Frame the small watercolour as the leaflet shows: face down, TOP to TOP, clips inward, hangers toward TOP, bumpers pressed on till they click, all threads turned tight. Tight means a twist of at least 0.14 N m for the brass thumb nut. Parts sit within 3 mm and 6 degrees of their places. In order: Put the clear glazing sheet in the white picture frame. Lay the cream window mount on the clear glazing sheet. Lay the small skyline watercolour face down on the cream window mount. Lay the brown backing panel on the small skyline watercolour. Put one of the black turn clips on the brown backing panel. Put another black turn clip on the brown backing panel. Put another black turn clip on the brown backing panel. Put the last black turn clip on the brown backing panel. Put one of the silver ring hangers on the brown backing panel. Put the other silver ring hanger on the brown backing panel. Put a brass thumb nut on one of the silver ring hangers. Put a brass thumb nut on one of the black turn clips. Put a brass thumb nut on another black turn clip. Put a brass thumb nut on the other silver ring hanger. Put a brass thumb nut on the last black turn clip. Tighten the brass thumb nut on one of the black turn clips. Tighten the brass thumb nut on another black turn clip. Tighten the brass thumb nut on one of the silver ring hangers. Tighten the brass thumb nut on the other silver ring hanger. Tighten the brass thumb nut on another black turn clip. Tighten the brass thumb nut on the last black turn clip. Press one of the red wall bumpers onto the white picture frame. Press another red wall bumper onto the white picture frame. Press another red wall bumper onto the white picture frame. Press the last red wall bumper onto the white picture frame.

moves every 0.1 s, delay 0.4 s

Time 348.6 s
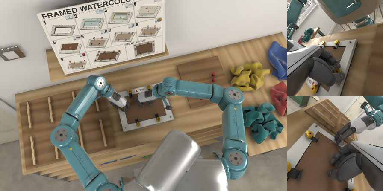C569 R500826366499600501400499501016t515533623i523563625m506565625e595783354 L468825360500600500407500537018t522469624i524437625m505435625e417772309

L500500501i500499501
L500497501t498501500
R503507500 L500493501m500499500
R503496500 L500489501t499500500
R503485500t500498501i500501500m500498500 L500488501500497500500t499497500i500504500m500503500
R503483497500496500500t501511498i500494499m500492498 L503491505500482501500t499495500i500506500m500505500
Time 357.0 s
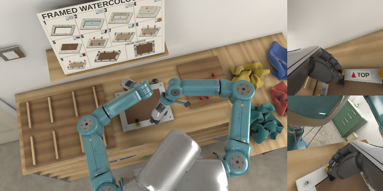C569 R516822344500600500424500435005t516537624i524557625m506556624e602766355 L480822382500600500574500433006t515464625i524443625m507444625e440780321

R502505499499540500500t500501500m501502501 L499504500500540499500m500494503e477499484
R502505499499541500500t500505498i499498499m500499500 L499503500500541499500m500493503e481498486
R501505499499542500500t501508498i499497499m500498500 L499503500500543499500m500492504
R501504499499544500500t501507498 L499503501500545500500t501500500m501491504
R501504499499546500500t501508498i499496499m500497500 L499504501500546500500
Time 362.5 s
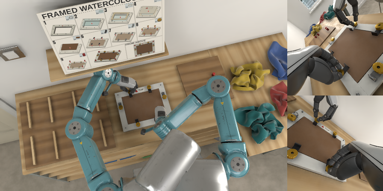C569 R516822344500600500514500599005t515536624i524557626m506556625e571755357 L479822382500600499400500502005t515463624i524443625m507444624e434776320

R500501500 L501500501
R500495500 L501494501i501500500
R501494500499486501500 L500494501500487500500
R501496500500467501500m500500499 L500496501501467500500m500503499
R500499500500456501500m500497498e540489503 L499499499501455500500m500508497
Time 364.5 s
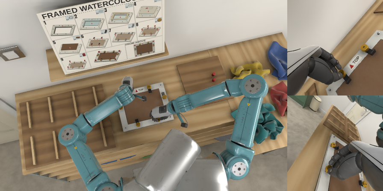C569 R517820344501600500400501500005t515537624i524557626m507557626e603736350 L480820382500600500512500401005t515463624i524443625m507443626e424780313

R500503501500454500500 L501503500500454501500e539497518
R500507500499467501500 L501507500500468500500
R499508500500490501500 L500509500500491500500
R500506500501518500500 L500507499500518500500
R501505501501538499500 L500505499500538500500
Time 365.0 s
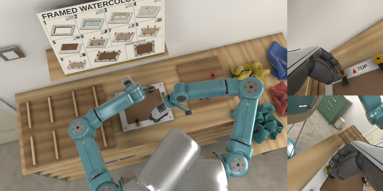C569 R516820345501600500413501451005t515537624i524557626m507557626e605757354 L480820382501600499560499420005t515463624i524443625m507443626e435780319

R502505501500544499500m500502501 L500505499499545500500e462497482
R502505501500541499500 L500504499499542500500e466496483
R502504500499537499500t499500501m500503502e508485496 L500504500500538500500t501499500i499501500m500498501e472497484
R502504499499535500500e508506497 L500504500500536499500t501495498i499503499m500499500
R502505499499537500500m500503503e506517500 L500503500500538499500t501494498m500499501
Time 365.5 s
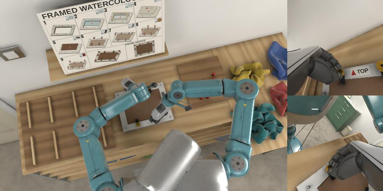C569 R516822344500600500414500449004t516537624i524557626m507555624e605760355 L480822382500600500561500421004t515463624i524443625m506445624e436780319

R502505499500540500500 L500503500500540499500
R501505499500542500500t500499500 L499503500500542500500t500495499m500500501
R500505499499544500500m500503503 L499503500500544500500
R500505499499546500500t500499500 L498503501500546499500
R500505499499547500500e455510509 L498503501500548499500t500497499
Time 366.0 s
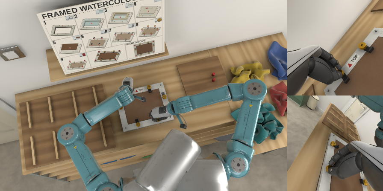C569 R516822344500600500401500515004t515537625i524557626m506557624e610757353 L480822382500600500497500400001t516461623i524444625m506447623e422778311

R501505499499548500500m500504503e450509507 L499503502500548499500t499499500i500501500m500498501
R501505499499548500500e448506504 L499503502501548499500t499501500m500497501
R500505499499547500500m500505503e446492500 L499503502501548499500t499502500i499500500m500496502
R500505499500547499500e447476497 L500503502501547500500
R500504499500541499500e457478494 L500502502501542500500
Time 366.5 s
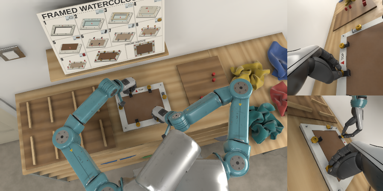C569 R516822344500600500442500581005t515536625i524557626m506556625e596764357 L479822381500600499426499433000t516460623i524443625m506448623e419778309

R501499500500524500500e479488496 L500497502501525500500t499499500i500502499m500497501
R501496500500503501500m501505503 L500494501500503500500t499497499i500503499m500499501
R501496500500479501500 L500494501500478500500t499502501i501500500m501497501
R500496500500460501500m500501500e532485501 L499496500500460500500
R500498500500453501500m500497498e543485501 L500498499500453500500
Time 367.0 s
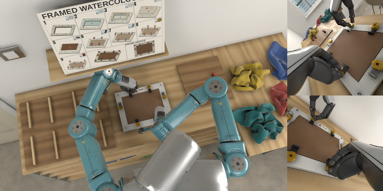C569 R516822344501600500520500598005t515536625i524557626m506557625e570758357 L479822382500600499400500509001t516461623i523443625m506447623e437776321

R501499500500453501500m500496498 L501499499501453500500
R501500500500453501500m500497498 L501500499501453500500
R501500500500453501500e551495493 L501500499500453499500
R501499501500453501500 L501500499500454499500e492498493
R500499501500455501500 L501500500500456499500
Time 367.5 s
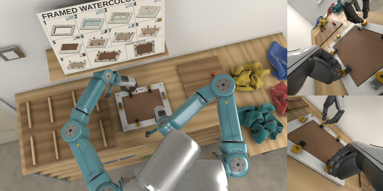C569 R516820344500600499480501598007t515536625i524557626m507560627e581752357 L479820382499600499405499469004t515463624i524443625m507443625e425777314

R500500501499459500500 L501500500500459499500
R500501500499462500500 L501500500500461500500
R500500501499464501500 L501500500500463500500
R500499502500467501500 L500500501500467500500
R499499502500470501500e499504501 L500501501500470500500
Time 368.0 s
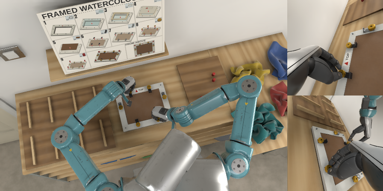C569 R517820344501600500414501550006t515536625i524557626m507557625e604749353 L479820382500600499459499409005t515463624i524443625m507443625e418775309

R499500501500471500500e503529506 L500501500500471501500
R500501500500469500500e503543508 L501501500500469501500e523500515
R501503501500461500500e493551509 L501503501499461500500
R500502501500453501500 L501501501499454500500e539495520
R500505499499463501500 L501505499500464501500e532494515
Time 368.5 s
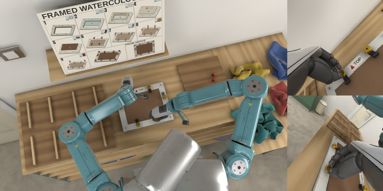C569 R517820344501600500401501490006t515536625i524557626m507557625e606744352 L480820382501600499522499402005t515463624i524443625m507443625e425776314

R499508500500483500500 L500508500e515497506
R499508499501510499500 L500507500500510500500e492500496
R501505500501533499500 L500505499499533500500e472499488
R502504501500544500500m500502502e526487492 L500505499499544500500m500499501e463503482
R502504501500542500500t501501500 L500504500500543499500m500498502
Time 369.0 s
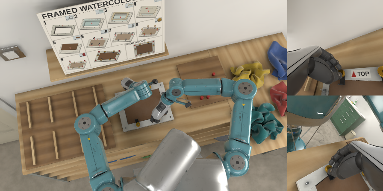C569 R517821345500600499428499430006t515536625i524557626m507557625e601764356 L480821382501600500578499437005t515463624i524443625m507443625e440775322

R501504500500538500500 L500503500500539499500m500496503
R501504499499536500500e504486497 L500503500499536500500t500501500
R501505499499537500500m500503503 L499504500499537500500m500495503
R501505498499539499500t501501499 L499504500500540499500t500501501m500494504
R501505498499540500500m500504503 L499504500500541499500i499501501m500493504
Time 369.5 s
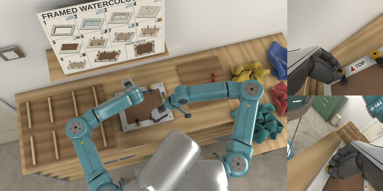C569 R516822344500600501404500472005t515536625i524557626m506556624e609759353 L480822382500600500539500408003t515463624i524443625m506446623e429775317

R501505499499542500500 L498504500500543499500m501492504
R501505499499545500500e469513510 L498504500500545499500m501491504
R500505499499546500500t499499501m501504503e459510510 L498505501500545499500
R500505499500546500500m501505503e452510509 L498505502500546500500t500500499i500502499m501492503
R500505499500547500500e449511506 L499505502500547500500m501491504
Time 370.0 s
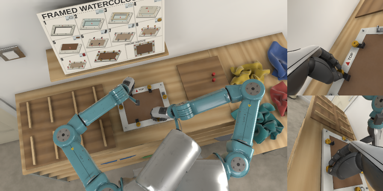C569 R516822344501600500408500539004t516537624i524557626m506555624e608758353 L480822382500600500472500404004t515464625i524442625m506446624e419775310

R499505498499547500500m500505503e446499502 L499505501500548500500
R499505498499547500500e446481497 L499505501500548500500
R500505499500546500500e450471493 L499505501500547500500i500502499
R500505499500532500500e466479493 L500505501500532499500
R500505499500514500500e486492497 L500505500500514500500m500492503
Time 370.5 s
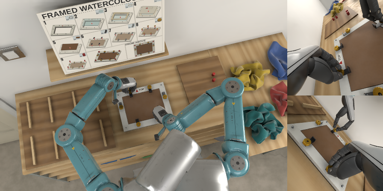C569 R516822344500600501466500594005t515536625i524557626m507556625e587764358 L479822382500600499411500455005t515464624i524443626m506444625e422776312

Li499502499
Rm501505504
L500505501500500500500m501492504
R500504500 L500504501
R500499500499500501500 L500498501
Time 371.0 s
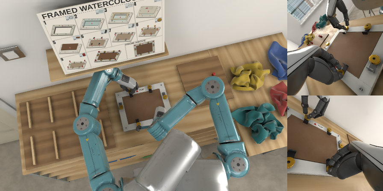C569 R516822344501600500527499596006t515536625i524557626m506557625e568754356 L479822382501600499401501516005t515464624i524443625m506444625e439774322

R500494500499497501500 L499493501500497500500m501491504
R501495501500480501500m500505502 L501494501500480500500i500501500
R502498500500461501500m499499499e534487503 L502497500500462500500i501499501m500503499
R502500499500453501500m499496497 L502500499500453500500m499507497
R502500499500452501500 L501501499500452500500i500499500m499507497
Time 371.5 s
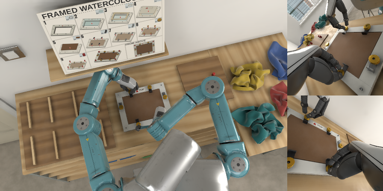C569 R516821344501600500527500596007t515536625i524557626m507559628e568754356 L479821382500600499401500516007t515464624i523444625m507439628e439774322

R501500500500453500500e551493497 L501500499501453499500e472491481
R501500500500454500500 L501500499501454499500
R500499501499455501500 L502500499500455499500e492507492
R501500501499456501500e538493490 L502501500500456499500e503525498
R501500501499460501500 L500500501500459499500
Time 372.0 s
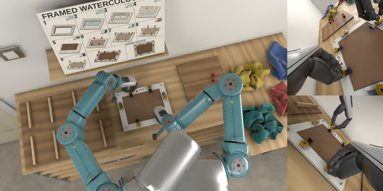C569 R517821344500600500458500591006t515536625i524557626m506558626e585749357 L480821382499600499415498448006t515464624i524443625m506442626e423775313

R500500500499463500500e511482492 L499499500500462500500
R500500500499464500500e496469491 L500500500500464500500e508500506
R500500502500469501500 L501501500500468500500e517506511
R499499503501474501500e495491498 L501501501500473501500
R499500502500477501500e506519506 L501501500499476501500
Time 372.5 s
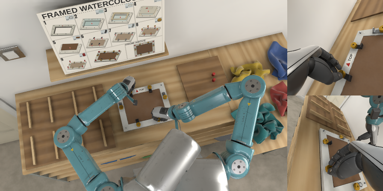C569 R517821344501600500406501535006t515536625i524557626m506558626e605745352 L480820382501600499476500403006t515464624i524443625m506442626e419779309

R499500501499477500500e511538509 L500500501499477500500
R500500500500476500500e509542509 L500500500500477500500e517495511
R500501500500466500500e502549509 L501501500500468501500
R501503500500454500500e486549511 L501503500499455501500e538497519
R500506501500459501500 L501506501499459500500
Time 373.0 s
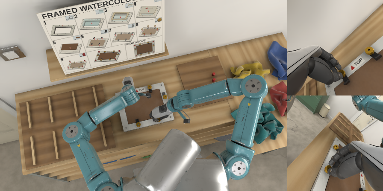C569 R517820344500600500401500484006t515536625i524557626m506558626e604739351 L481820382501600499528499404006t515464624i524443625m506443626e427781315

R499508500500478501500 L500509500500479501500
R499507499500504500500 L500507499500505501500
R501505500501529499500 L500506499500529500500e474498490
R502505501501543499500 L500505499499543500500e462496483
R501505500500543499500m501502501 L500504499499543500500e464497482
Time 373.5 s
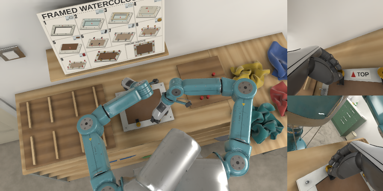C569 R517822345500600499429499429006t515536625i524557626m506558626e602762356 L481822382501600499579499438006t515464624i524443625m506443625e441780322

R501505500499538500500 L499504499500538499500m501497502e469499483
R502505499499534500500t501501499m501502502e508497497 L499504499500536499500m501496502e473499484
R502505498499535500500t502501499m500502502e508515499 L499504500499536500500
R501505498499538500500m500502502e501521501 L500504500499539500500t500499501m501495503
R501505498499541500500 L499504500499541499500m501494503
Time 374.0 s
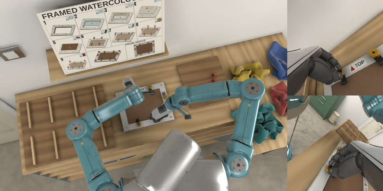C569 R517822344500600501403501477005t514536625i524557626m506556624e608755353 L481822382500600500535500406004t515464624i524443625m506446624e431779317

R501504499499542500500m500503503 L499504499500542499500m500493503
R500504499499544500500 L499504500500544499500m500493503
R500504499500545500500t499499501e461512511 L499505501500545500500
R500505498500546500500m500504503e453510510 L498505501500546500500t499501500m500493504
R500505498499547500500e449511507 L498504501500547499500
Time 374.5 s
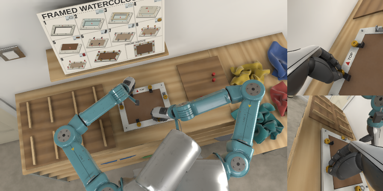C569 R517822344500600500410500543004t516537624i524557626m507556624e609759353 L480822382500600499468499405004t515463625i524442625m507445624e420777310

R500505498499547500500e446503503 L498504502500548499500i500502500
R499505498499547500500e445487499 L499505502500548499500m501492504
R499505499500547500500m501504503e450486496 L500505502501548500500
R499503499500537500500e465496496 L500502501501537500500
R500498499500519500500 L500498500500519500500i500503499
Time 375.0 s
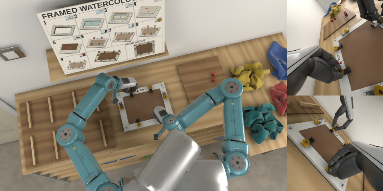C569 R517822344500600500470500595006t515536625i524557626m506557625e590765358 L480822382500600499409500458005t515463625i524441626m506444625e422778312

R500496499500495500500m500503502 L500495500500496500500i500503499m501492504
R500496500500471501500 L500495500500472501500i499504499
R500497500500457501500m500498499 L499497500500457501500i499500500m500501499
R501498500500453501500m500497498e547485501 L500499499500452500500i500498500m499505497
R501500500500452500500 L501500499501453499500m499506497
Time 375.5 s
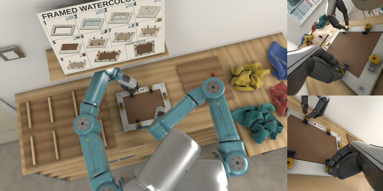C569 R517821344501600500527500596007t515536625i524557626m507560627e570761357 L480822382500600499401500515007t515464625i524443626m507440627e439775322

R501500500500453500500 L501500499501454499500
R501500500499454501500e550494491 L501500500500454499500
R500499501499455501500 L501500500500454499500
R500500501499457501500 L501499500500457499500
R500501501499459501500e522488491 L500500500500460499500
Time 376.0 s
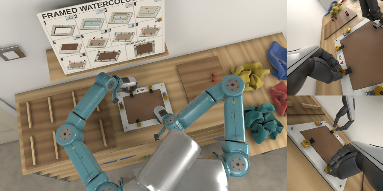C569 R517821344501600500452501588006t515536625i524557626m507558626e588755357 L480821382499600499418499442006t515463625i524443625m506442626e421777312

R500500501499461501500 L501500501500461500500
R500499501500463501500 L501500500500463500500
R500499502500466501500 L501500500500465500500
R499499502500468501500e499514503 L501501500500467501500
R499500501500468500500e501534506 L501501501500468501500
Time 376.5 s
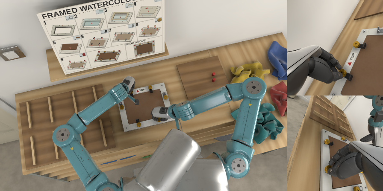C569 R517821344501600500404501528006t515536625i524557626m507558626e608751353 L480820382500600499483499402005t515463625i524443625m506443626e419774310

R500502500500462500500e494549508 L501502501499463500500
R500502500500455500500e483548508 L500502500499455500500
R500505500499458501500 L500505500500458501500e536497516
R500507500499475501500 L501507500500476501500e522496509
R500508499500499500500 L500508499500500501500e501499501
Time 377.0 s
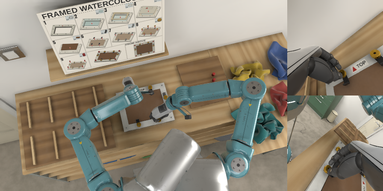C569 R517820345501600500406501467006t515536625i524557626m507558626e608753353 L481820382501600500544499410005t515463625i524443625m506443626e429776317

R500506500501525499500 L500506499500525500500e478499492
R501505501501542499500 L500505499499542500500e464501484
R501504501500545499500 L500505499499545500500t500500499e463504481
R501505500500541500500 L499505499499542499500e468503481
R501505499500539500500t501501499m499502501 L499504500499540499500
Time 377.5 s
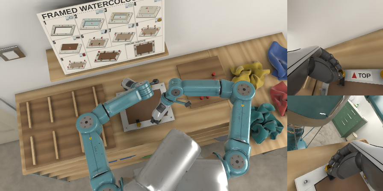C569 R517822344500600499425499434005t515536625i524557626m507556624e602767355 L481822382500600500575500433005t515463625i524443625m506443625e441775323

R502505499499539500500 L500504500500540499500t499501500m501496502
R501505499499541500500m500503502 L500504500500542499500
R500504499499542500500 L499504499500543500500t499502501m501495503
R500504499500544500500 L499504499500544500500i499501500m501494503
R500504499500545500500m500504503e468513510 L499504500499545499500
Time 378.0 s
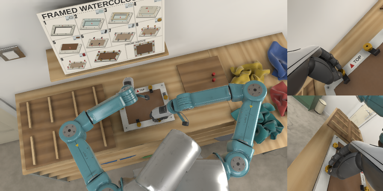C569 R517823344501600501400501503005t514536624i524557626m506556624e611760352 L480822382500600500509500400003t516463624i524442625m506446624e425775314

R499504498500546501500e460511511 L499505500499546499500t500499500i499503500m500494503
R499504498500546501500m500504504e453511509 L499505501500546499500m500494503
R499504499499545500500t502501501m501505504e449510505 L499505501500546500500
R499504499499545500500e446495502 L498505501500546500500i500503499m500494503
R499505499499546500500e445477499 L498505501500547500500i500504499m500494503
